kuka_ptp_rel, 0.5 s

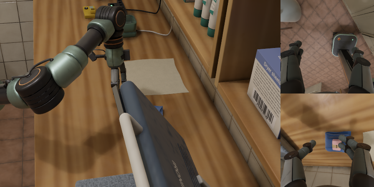R joints 15 116 96 -75 110 153, 341 -575 128, -13 -22 -97, 87 45 -22, 60, tips 0 -39 145, 12 38 147, -12 37 146. L joints 14 125 138 -55 76 -51, 313 326 19, 0 0 -100, 0 -100 0, 126, tips 0 75 145, 12 -74 147, -12 -74 147. Torso joints 480. Camera -523 -1192 917, 68 42 -60, 55 -84 3

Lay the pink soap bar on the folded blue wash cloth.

R: PTP_REL {A1 -7.45, A2 8.82, A3 5.67, A4 0.64, A5 0.37, A6 3.56}
L: PTP_REL {A1 0.15, A2 0.07, A3 0.11, A4 0.09, A5 0.00, A6 0.06}
